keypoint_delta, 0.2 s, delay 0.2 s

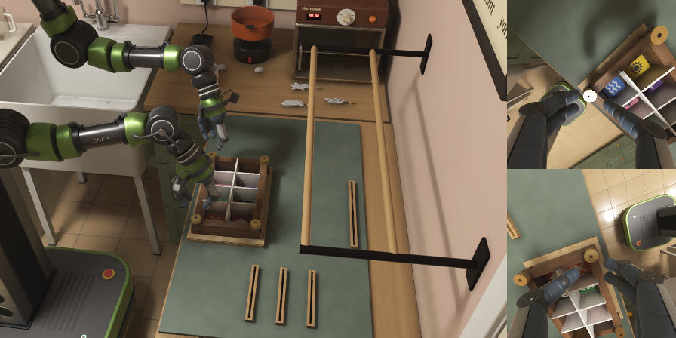R -134 962 883, -3 100 0, -94 -3 35, 33, tips 0 -26 145, 12 25 147, -12 25 147. L -103 961 1117, -1 100 1, 57 2 -82, 34, tips 0 26 145, 12 -25 146, -12 -26 147. Base. Camera 1091, 0 69 72, 100 -1 0

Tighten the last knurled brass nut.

R498522499505501514490499487t500501500i500500500m500499499 L497515501515501517474498486t500500500i500500500m500500500 B500500500
